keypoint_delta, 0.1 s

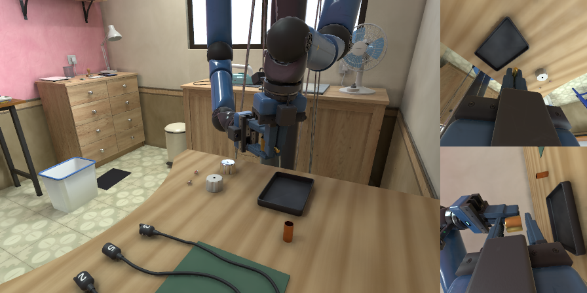R 106 223 561, 43 0 -90, 0 100 0, 48. L 112 224 531, -3 99 15, -98 0 -20, 8. Camera 348, -1 38 93, 100 2 0

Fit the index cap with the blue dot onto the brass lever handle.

R499499502501501501501501501 L500500500508500502493500499
